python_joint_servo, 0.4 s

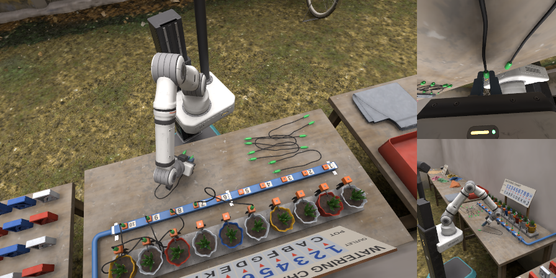R joints 43 33 109 11 81 10, 351 -216 43, -36 60 -72, -86 -51 0, 11. Torso joints 407. Base. Camera 802 -364 969, -45 26 -85, 56 83 -5
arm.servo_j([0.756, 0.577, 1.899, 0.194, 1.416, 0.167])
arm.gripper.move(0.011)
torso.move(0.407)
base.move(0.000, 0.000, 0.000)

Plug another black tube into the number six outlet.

arm.servo_j([0.699, 0.263, 1.909, 0.062, 1.426, 0.108])
arm.gripper.move(0.000)
